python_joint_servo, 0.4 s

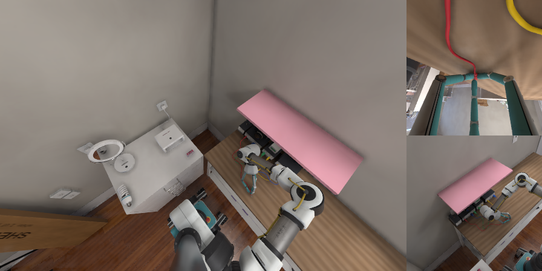R joints 107 2 -125 94 123 -97 141, 426 -87 772, -45 -59 -67, 56 -77 30, 9, tips 0 -7 199, 8 9 198, -11 7 199. Torso joints 254. Base. Camera 129 47 1758, 30 35 -89, 76 -65 0
arm.servo_j([1.873, 0.031, -2.183, 1.638, 2.155, -1.695, 2.465])
arm.gripper.move(0.009)
arm.move_thumb(0.000, -0.007, 0.199)
arm.move_index(0.008, 0.009, 0.198)
arm.move_middle(-0.011, 0.007, 0.199)
torso.move(0.254)
base.move(0.000, 0.000, 0.000)

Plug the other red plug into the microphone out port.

arm.servo_j([1.916, -0.001, -2.160, 1.692, 2.120, -1.728, 2.419])
arm.gripper.move(0.000)
arm.move_thumb(0.000, 0.004, 0.195)
arm.move_index(-0.001, -0.006, 0.193)
